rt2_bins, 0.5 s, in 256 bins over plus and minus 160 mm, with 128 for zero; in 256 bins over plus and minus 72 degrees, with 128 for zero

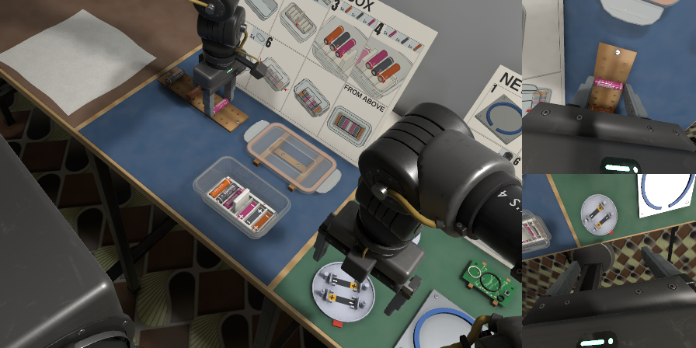R 429 -234 181, 0 0 -100, 15 -99 0, 110. L 584 255 27, 0 0 -100, -99 -16 0, 52. Camera 90 -334 825, 44 39 -81, 74 -66 9

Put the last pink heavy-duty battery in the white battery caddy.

0 128 128 128 128 128 128 0 127 127 145 128 128 128 164
